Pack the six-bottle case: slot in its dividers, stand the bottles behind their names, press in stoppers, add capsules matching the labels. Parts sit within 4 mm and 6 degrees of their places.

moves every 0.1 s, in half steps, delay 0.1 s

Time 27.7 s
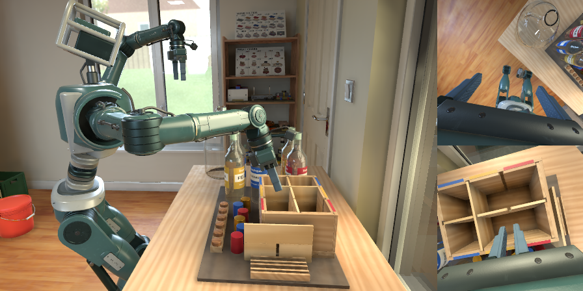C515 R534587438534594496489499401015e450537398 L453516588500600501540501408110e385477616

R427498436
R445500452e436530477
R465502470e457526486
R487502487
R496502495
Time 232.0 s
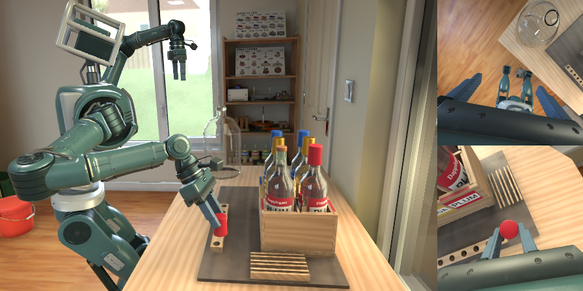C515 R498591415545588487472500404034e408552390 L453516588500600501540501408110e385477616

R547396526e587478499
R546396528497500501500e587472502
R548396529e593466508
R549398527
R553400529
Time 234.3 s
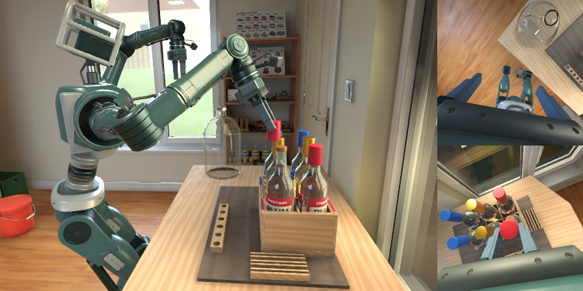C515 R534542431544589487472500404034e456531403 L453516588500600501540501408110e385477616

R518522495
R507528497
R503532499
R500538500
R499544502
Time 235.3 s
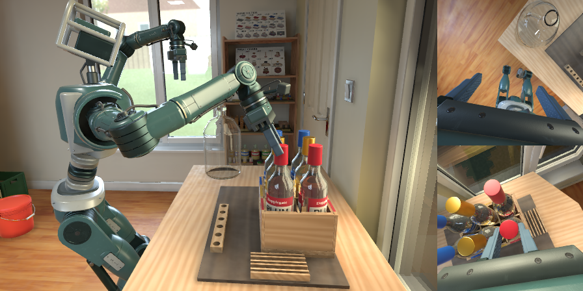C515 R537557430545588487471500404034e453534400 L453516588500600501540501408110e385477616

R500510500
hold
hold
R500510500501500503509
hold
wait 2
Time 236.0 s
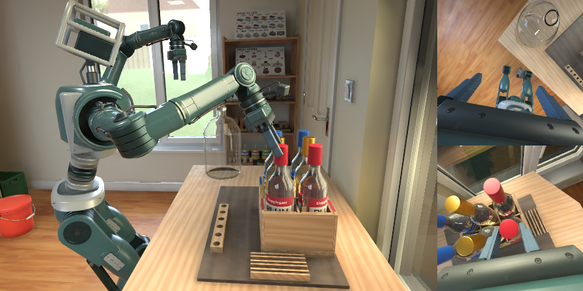C515 R537558431545588487471500404042e453535400 L453516588500600501540501408110e385477616

R500492500
R500480500
R497458501
R492432502
R469426504498500499538
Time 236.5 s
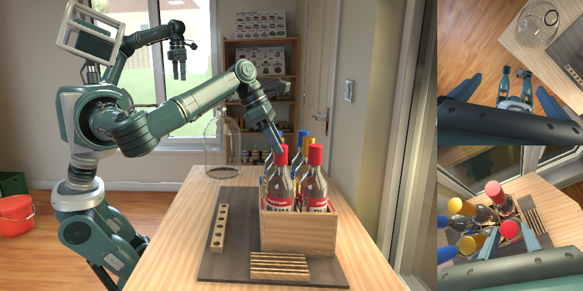C515 R536552431545589487472500404042e455533401 L453516588500600501540501408110e385477616

R436440506
R409462508
R396480509
R395492511
R401496510
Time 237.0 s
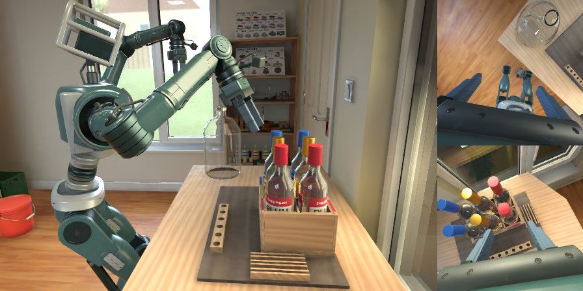C515 R517540433545588486472500404078e447535397 L453516588500600501540501408110e385477616

R421496508
R448498507
R471500505
R487502501
hold
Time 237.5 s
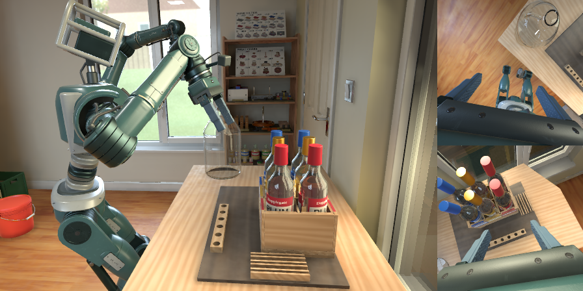C515 R502539435545588486472500404080e442537395 L453516588500600501540501408110e385477616

hold
hold
hold
hold
hold
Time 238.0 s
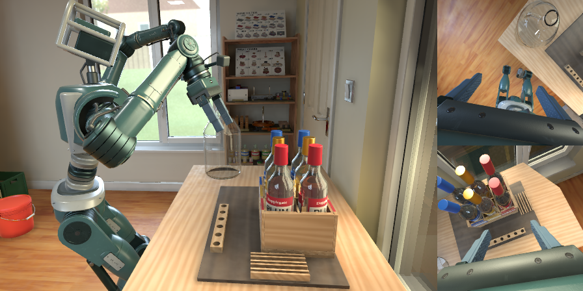C515 R502539434545588487472500404080e442537395 L453516588500600501540501408110e385477616

hold
hold
hold
hold
hold
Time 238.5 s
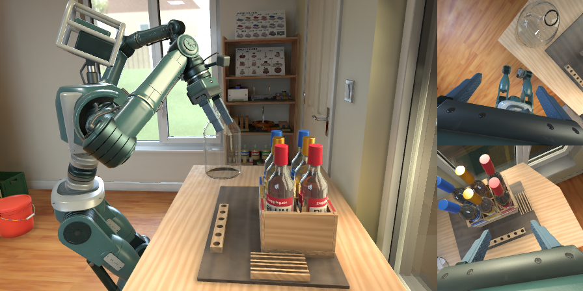C515 R502539434545588487472500404080e442537395 L453516588500600501540501408110e385477616

done
